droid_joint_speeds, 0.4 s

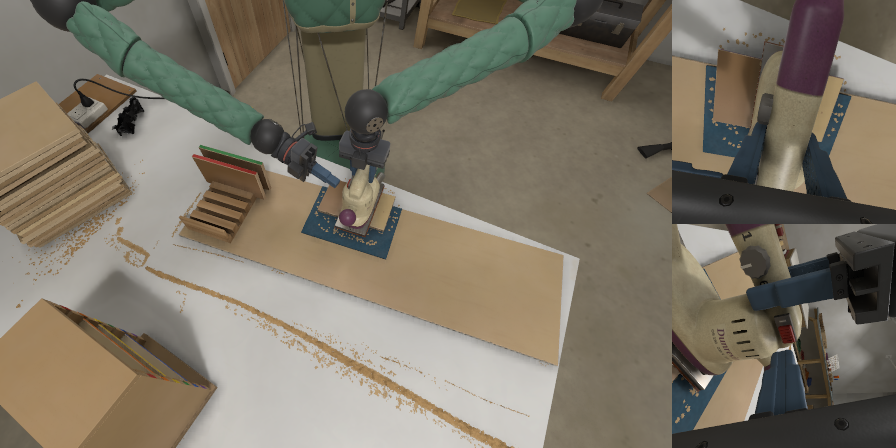R joints 97 45 -127 114 -54 -26 -129, 788 -61 972, 61 77 -22, 14 17 98, 0. L joints 91 28 -102 100 -92 79 -134, 766 16 960, 1 1 -100, 43 90 1, 34. Torso joints 716. Base. Camera 1306 -76 1669, -49 1 -87, 8 100 -3

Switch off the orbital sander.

[-0.07, 0.07, 0.08, 0.02, 0.00, 0.05, -0.06, 1.00, -0.01, -0.03, 0.00, 0.00, -0.01, -0.01, 0.03, 0.78, 0.005, 0.000, 0.000, 0.000]
